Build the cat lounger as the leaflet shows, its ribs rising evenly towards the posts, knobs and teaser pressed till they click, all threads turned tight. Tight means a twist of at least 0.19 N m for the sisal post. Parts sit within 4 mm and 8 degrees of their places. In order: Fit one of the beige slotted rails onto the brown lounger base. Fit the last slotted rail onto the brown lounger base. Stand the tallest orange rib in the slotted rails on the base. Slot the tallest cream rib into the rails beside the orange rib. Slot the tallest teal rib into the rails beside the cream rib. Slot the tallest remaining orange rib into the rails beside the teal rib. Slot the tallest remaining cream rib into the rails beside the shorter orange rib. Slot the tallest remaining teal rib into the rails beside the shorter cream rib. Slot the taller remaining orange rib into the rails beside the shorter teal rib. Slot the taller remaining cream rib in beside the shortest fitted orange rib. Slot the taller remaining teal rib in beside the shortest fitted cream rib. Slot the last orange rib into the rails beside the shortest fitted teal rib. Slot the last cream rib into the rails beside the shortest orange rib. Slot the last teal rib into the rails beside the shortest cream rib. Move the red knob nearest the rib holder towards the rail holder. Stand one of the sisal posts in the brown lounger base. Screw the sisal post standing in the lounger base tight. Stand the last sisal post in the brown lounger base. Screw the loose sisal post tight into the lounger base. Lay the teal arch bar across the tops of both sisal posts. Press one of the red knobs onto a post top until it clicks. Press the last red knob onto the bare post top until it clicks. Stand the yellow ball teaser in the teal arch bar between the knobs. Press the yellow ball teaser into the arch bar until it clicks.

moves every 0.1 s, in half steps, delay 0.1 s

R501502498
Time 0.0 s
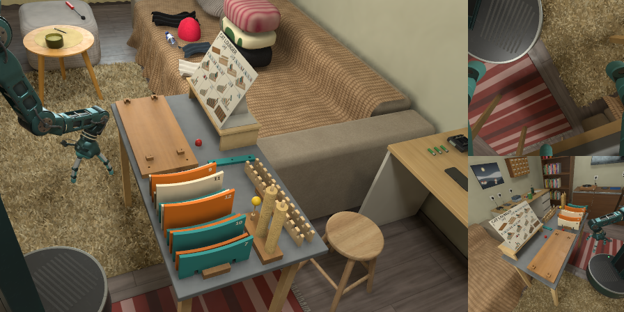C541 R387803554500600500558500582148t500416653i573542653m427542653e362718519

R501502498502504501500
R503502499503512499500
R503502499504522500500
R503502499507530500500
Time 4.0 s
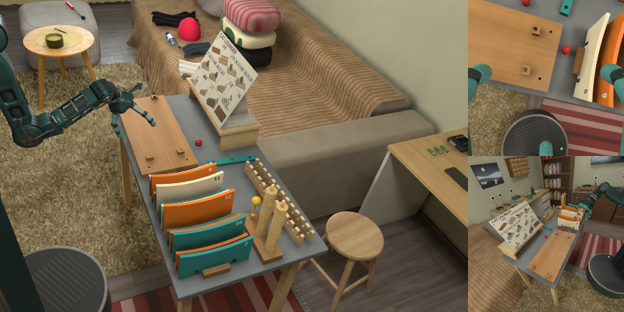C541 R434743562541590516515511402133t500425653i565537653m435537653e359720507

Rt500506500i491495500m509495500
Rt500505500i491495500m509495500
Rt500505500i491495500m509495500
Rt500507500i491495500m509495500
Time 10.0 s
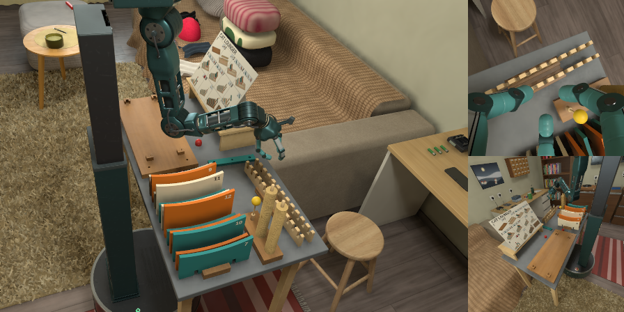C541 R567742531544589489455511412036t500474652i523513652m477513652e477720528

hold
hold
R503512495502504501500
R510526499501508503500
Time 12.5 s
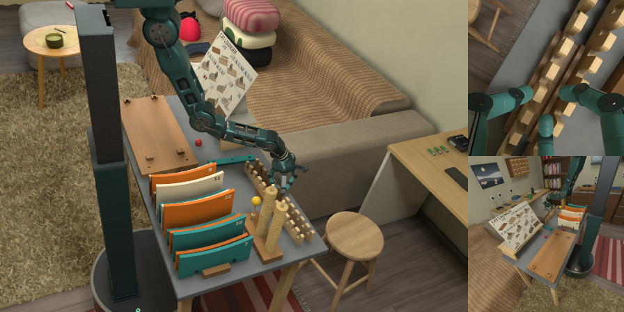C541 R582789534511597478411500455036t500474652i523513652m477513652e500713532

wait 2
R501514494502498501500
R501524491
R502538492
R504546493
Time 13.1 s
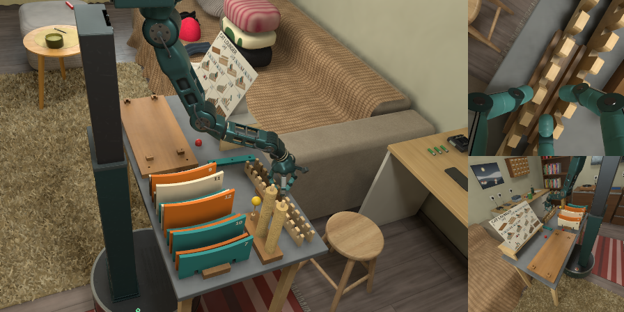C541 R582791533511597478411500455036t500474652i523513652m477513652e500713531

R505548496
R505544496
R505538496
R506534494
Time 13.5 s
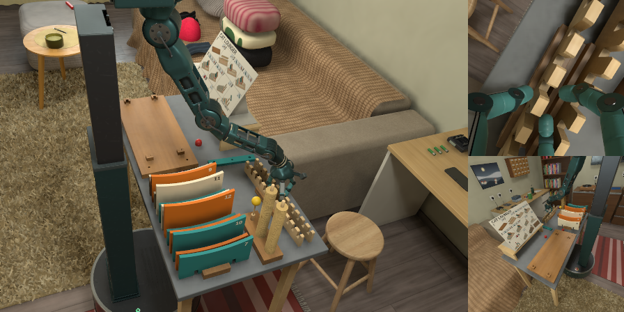C541 R582799533511597478411500455036t500474652i523513652m477513652e505711531

R507524492
hold
R505514491499498502500m499501501
R505514491t500503500i498499500m500500501
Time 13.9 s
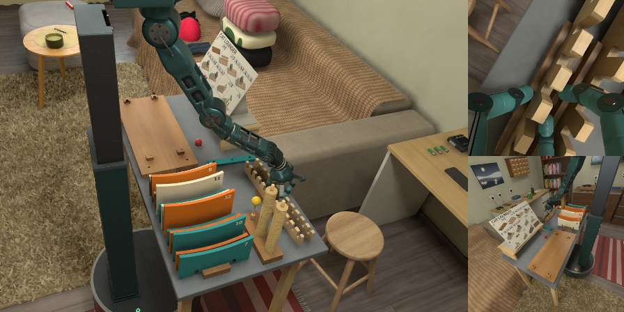C541 R582802534511597479411500455035t500474652i523513652m479512651e508709531

Rt500505500i497498500m502499501
Rt500505500
Rt500505500i497498500m502499501
R506514490t500505500i497498500m502499501
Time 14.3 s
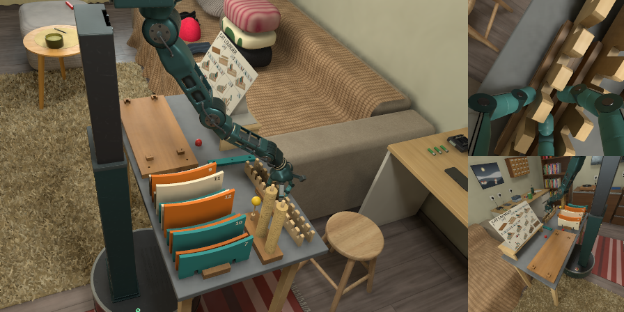C541 R582802534511597478411500454028t500478652i520512652m481511651e508709531

Rt500505500i497498500m502499501
Rt500499500i496498500m502499501
Rt500499500m503498501
Ri496498501m503498501
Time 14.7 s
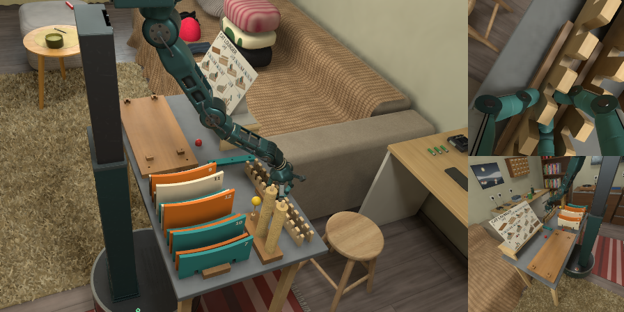C541 R582802534511597478411500454021t500482653i517510652m484509652e508709531

Rm503498501
Ri496498500m504498500
Ri495497499m504498500
Ri495497499m504498500
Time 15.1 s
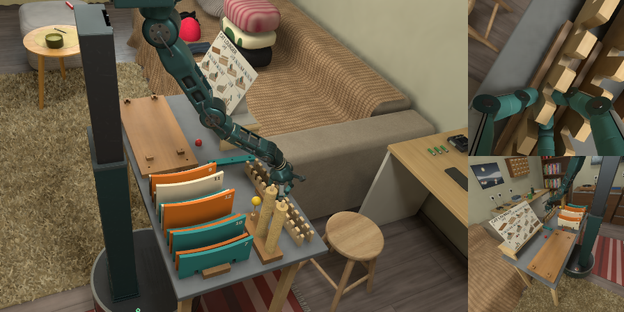C541 R582802534511597478411500454016t500480653i513508653m488507652e508709531

Ri495497500m499500500
Ri495497500
Ri495497500
Rt500506498i495497497m505497498
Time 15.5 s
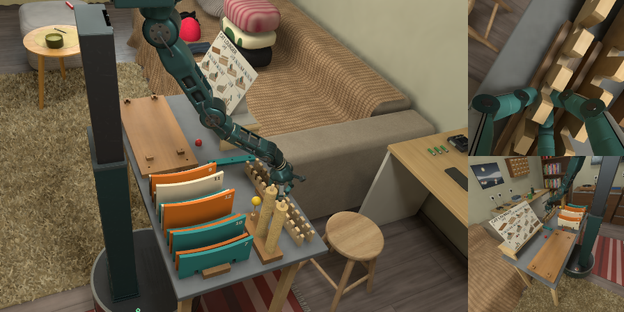C541 R582802533511597478411500454012t500479653i509505653m489506652e508709531

Rt500514493i485491489m515491491
Rt500522489i477487481m523487484
Rt500524487i476486479m522487483
Ri477486481m520488485
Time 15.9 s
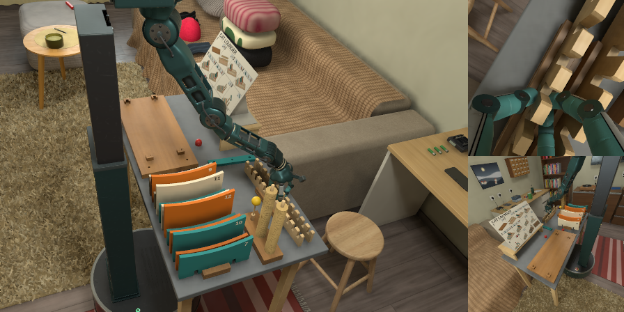C541 R582802533511597478411500455006t500480653i506503652m494504650e508709531

Rt500523488m521488484
hold
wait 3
R507508492
hold
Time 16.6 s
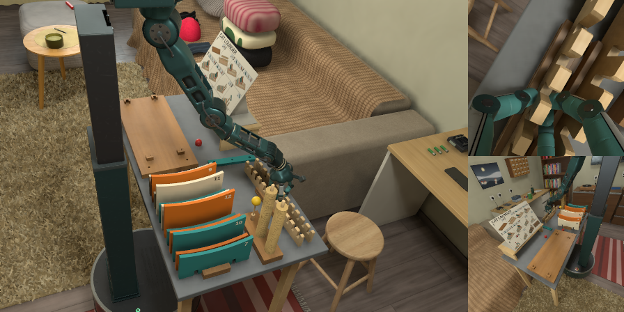C541 R582802533511597478411500455005t500481653i505503651m494503650e508709531

Ri478487483
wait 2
R505494496502500501500
R505476496
R503458495
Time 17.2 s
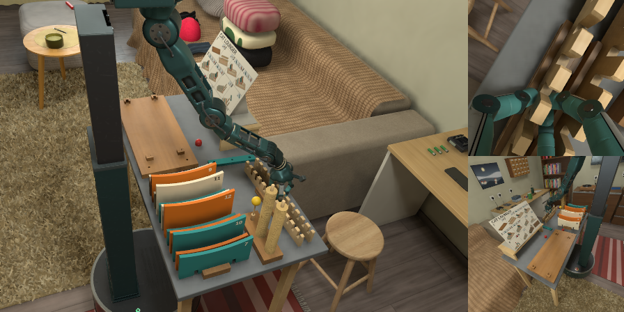C541 R582801534511597479411500454005t500481653i505503651m494503650e507710531

R500444496
R499424497500498500500
R498408499500496500500
R497398501501494503500
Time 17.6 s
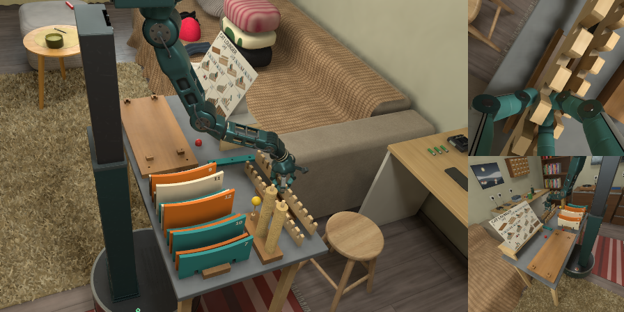C541 R582788534511597479411500454005t500481653i505503651m494503650e499714531

R494394503502490504500
R488394509502484504500
R476400516502478504500
R461414526501472505500
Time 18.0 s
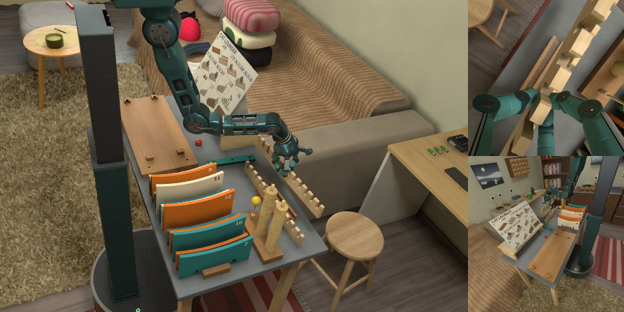C541 R580766535512597481414500448005t500481653i505503651m494503650e494716531

R449430535501466505500
R436452541502462508500i477487481
R427470545502460508500
R418484549500460507500
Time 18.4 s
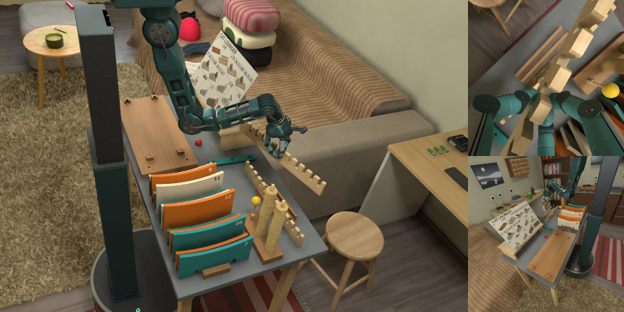C541 R569750542513598484428499431005t500481653i505503651m494503650e489717531

R411492552501460505500
R407498552501462505500
R403502550499464506500
R402504549499466506500
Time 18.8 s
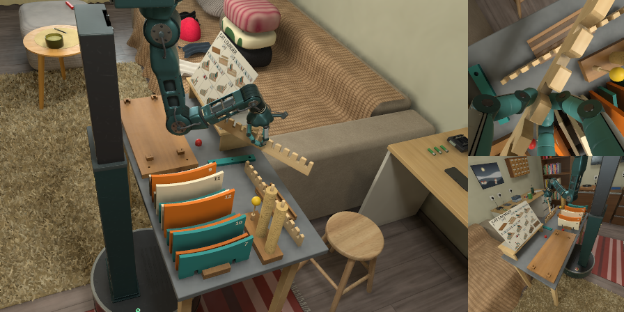C541 R551747553514598488449497414005t500481653i505503651m494503650e477720532

R403504547500468504500
R404504546500470504500
R405504544498472503500
R405504544498472503500
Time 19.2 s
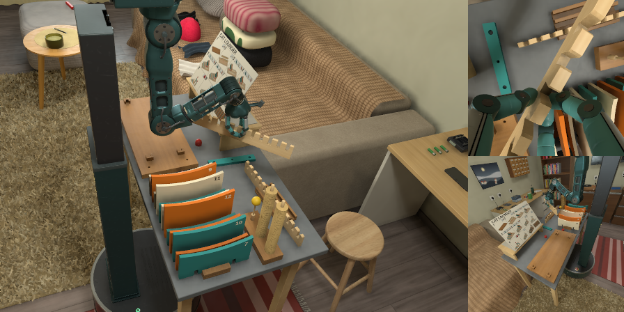C541 R530747564515598490469495405005t500481653i505503651m494503650e463721531

R406502542500472504500
R404502541500472504500
R406502542499472502500
R406502542499472502500
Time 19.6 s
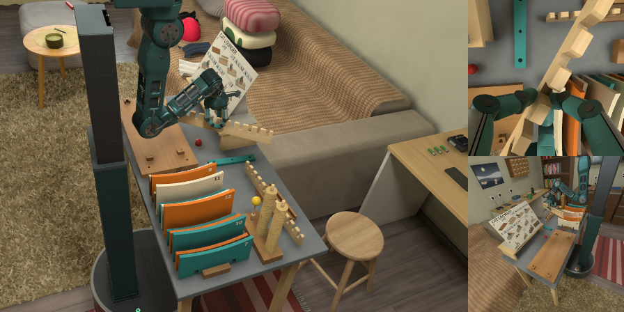C541 R510747575515598491488493401005t500481653i505503651m494503650e452719523

R406500545502472501500
R404498546502472501500
R402498549502470501500
R401498551501470503500
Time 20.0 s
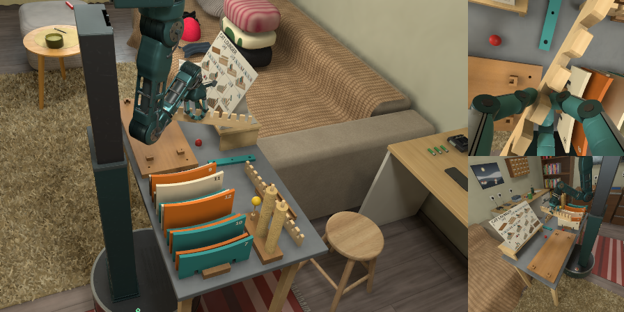C541 R489746585518598493507492401005t500481653i505503651m494503650e454718512

R401496551502468504500
R401496551502466501500
R402496552502464501500
R407496552503462502500
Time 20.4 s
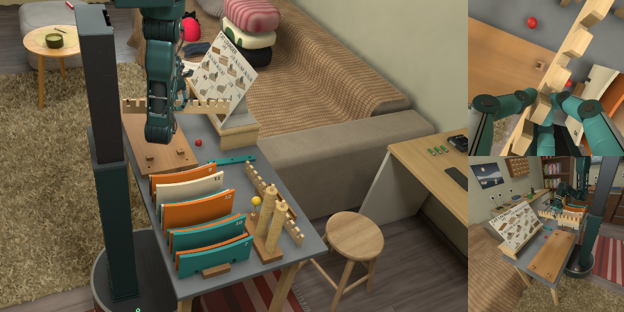C541 R468745596519598497529492405005t500481653i505503651m494503650e465719515

R415498550503462502500
R427500545503462502500
R438502542503462502500
R452506539503460502500
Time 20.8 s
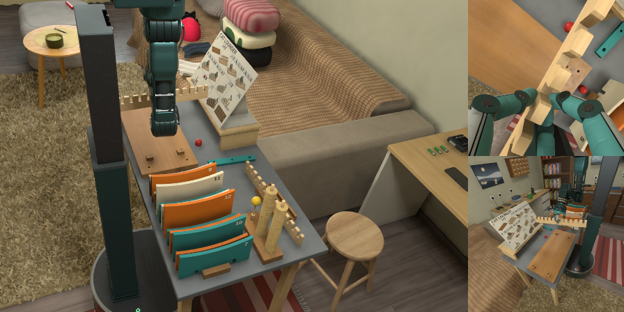C541 R451744606519598504553493415005t500481653i505503651m494503650e466721527

R464510534505460503500
R479514532505462503500
R489516531505462503500
R500520528505462503500
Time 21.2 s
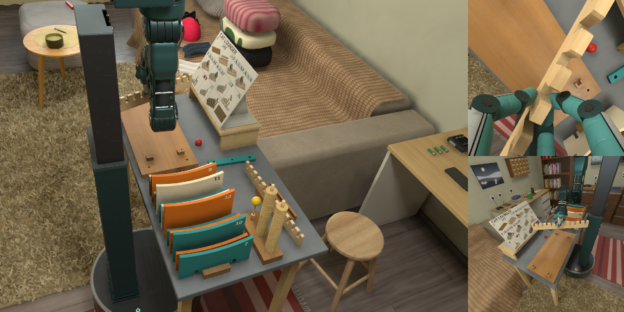C541 R442745615516598511574496433005t500481653i505503651m494503650e464721534

R509524524505462503500
R519528523505462503500
R526532522505462503500
R535536523505462503500
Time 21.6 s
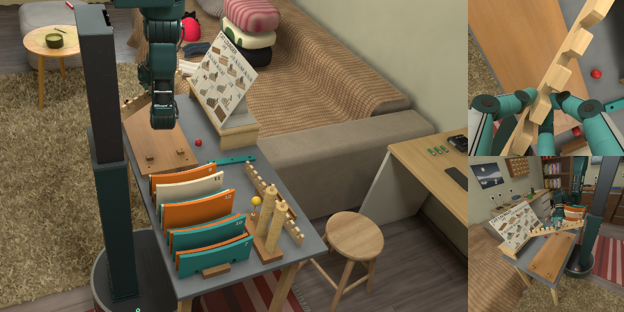C541 R443750621510598518590499456005t500481653i505503651m494503650e464721536

R541538522503462502500
R545540522503462502500
R550542522502462504500
R554544522502462504500
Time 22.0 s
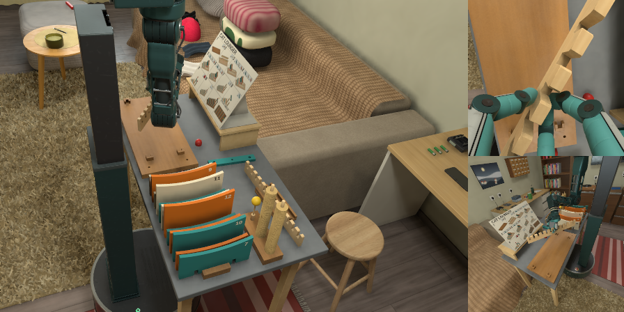C541 R450757626503597522598501481005t500481653i505503651m494503650e465720540

R559546523503462502500
R557546522502464501500
R553544520502466501500
R542534515503474499500
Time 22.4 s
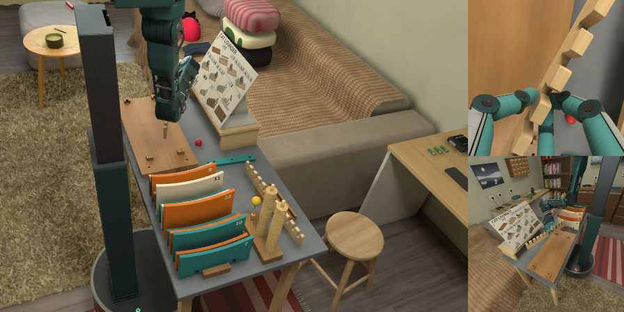C541 R461767632494597524600504508005t500481653i505503651m494503650e469719549

R529522510501484498500
R517510503500492500500
hold
R503500495500500500500
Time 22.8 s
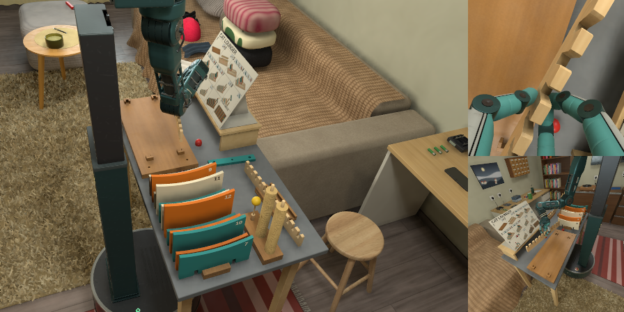C541 R467772635491597523598504522005t500481653i505503651m494503650e472717555

hold
R500502496
R500510496e503494546
R502526497e503512546
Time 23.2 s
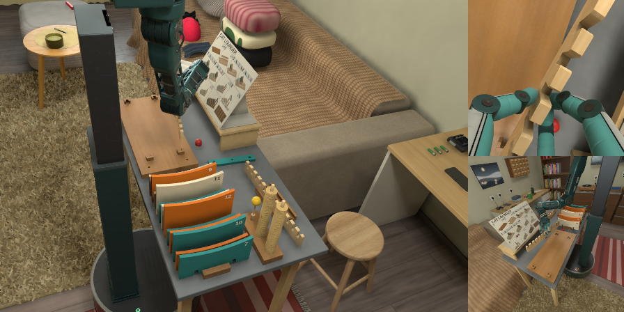C541 R467772635491597523597503522005t500481653i505503651m494503650e472717555

R503542495e503526546
R502550497e503530546
R502552497e503528546
R502546497e503528546
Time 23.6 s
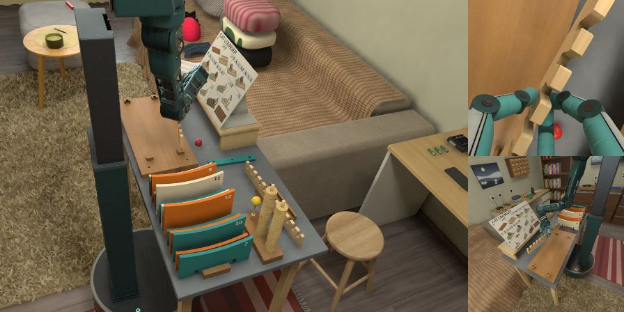C541 R467780635491597523597503522005t500481653i505503651m494503650e472724555

R502532497e504528544
R502514497e504512544
hold
hold
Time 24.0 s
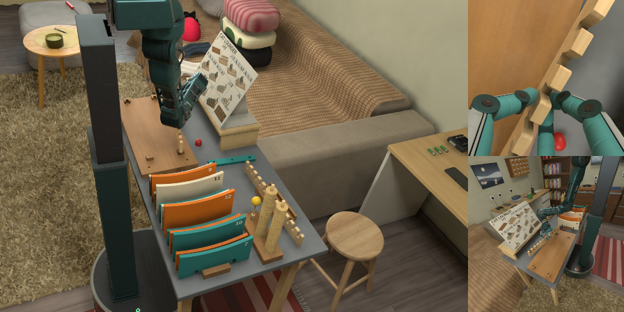C541 R467787635491597523598503522005t500481653i505503651m494503650e472732555

hold
hold
R495498501500496500500
R484496507500492500500
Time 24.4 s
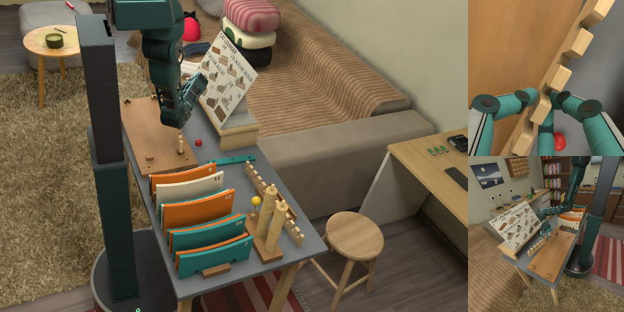C541 R467787635491597523597503522005t500481653i505503651m494503650e472732555

R472494516500488500500
R465498524499484502500
R460508528499482502500
R463518527500482500500
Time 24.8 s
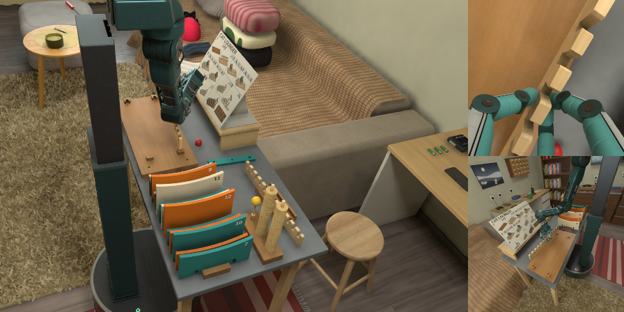C541 R460786640489597522595504531005t500481653i505503651m494503650e472730560

R473520519500486500500
R485514510502492501500
R495508501502496501500
hold
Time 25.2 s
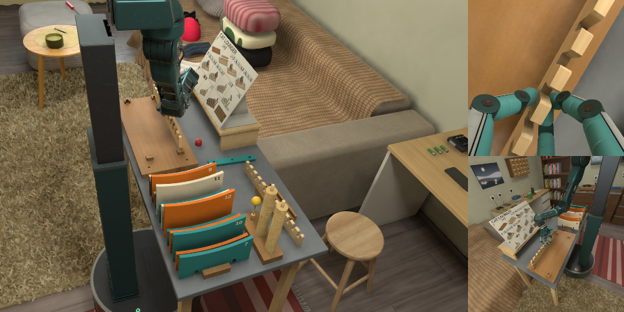C541 R455790644487597520592504539005t500481653i505503651m494503650e471728567

hold
R501494498
hold
R503498499504500500500
R504502498506500501500
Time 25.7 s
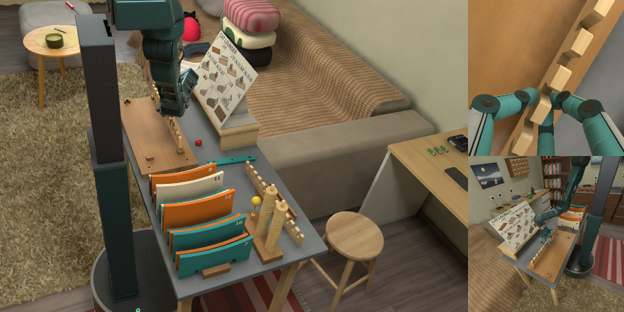C541 R455791644487597520592504540005t500481653i505503651m494503650e471727567

R505504496505502503500
R504504498
R504504498
R504502498
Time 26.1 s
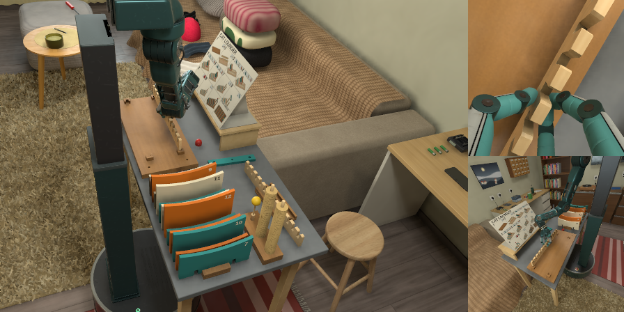C541 R455793644486596522592504539005t500481653i505503651m494503650e471728566

R503500495
hold
R502498497
R501500498501500498500
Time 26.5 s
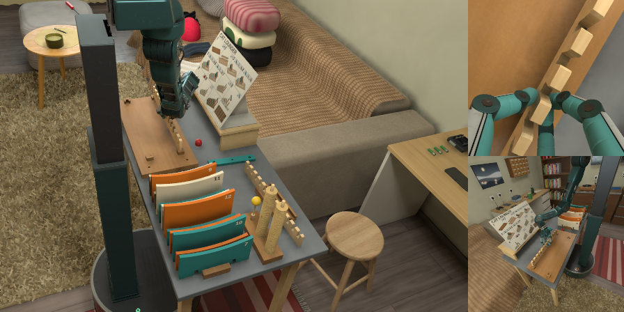C541 R455793643486596522592504539005t500481653i505503651m494503650e471728566

R502504501
R501506503
R501508503
R501508503
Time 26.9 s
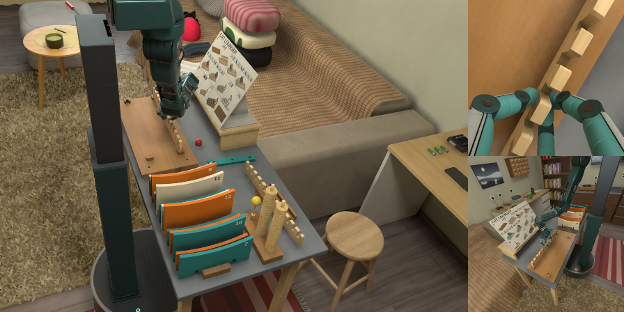C541 R455796644487597522592504539005t500481653i505503651m494503650e471727567

R501502503
R502494504503500499500
hold
hold
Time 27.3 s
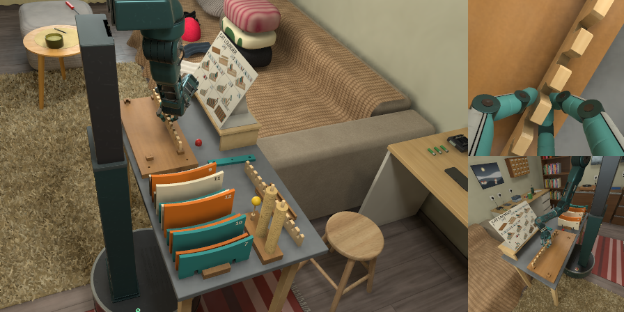C541 R455798644487597521592504540005t500481653i505503651m494503650e471727568

Rt500517492i482490487m516491489
Rt500506498i493496496m506497497
Rt500499500i501500500m499500500
Rt500499500
Rt500499500i501501500m498501500
R501490505t500498499i501501499
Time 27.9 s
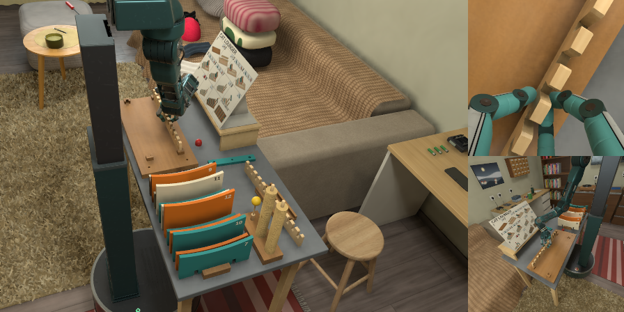C541 R455798643487597520592504540009t500478653i507504652m493504650e471727569

Rt500495499i506504499m493504500
Rt500494499i514508500m488507501
Rt500497500i514508501m487508502
Rt500501500i508505501m493504502
